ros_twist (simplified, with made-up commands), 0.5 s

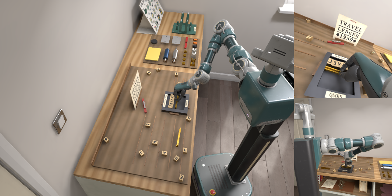R 356 -295 914, 20 22 -95, 87 -50 7, 0, tips 15 41 125, 17 55 126, 6 44 69, -10 41 60, -22 40 55. Base. Camera 669 630 2030, -8 -65 -75, -99 15 -2

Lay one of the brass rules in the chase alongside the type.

twist: {linear: {x: 0.000, y: 0.003, z: -0.021}, angular: {x: -0.15, y: 0.07, z: 0.00}}
gripper: {position: 0.000}
thumb: {thumb_x: 0.000, thumb_y: 0.000, thumb_z: 0.000}
index: {index_x: 0.000, index_y: 0.000, index_z: 0.000}
middle: {middle_x: 0.000, middle_y: 0.000, middle_z: 0.000}
ring: {ring_x: 0.000, ring_y: 0.000, ring_z: 0.000}
little: {little_x: 0.000, little_y: 0.000, little_z: 0.000}
cmd_vel: {linear: {x: 0.000, y: 0.000}, angular: {z: 0.000}}
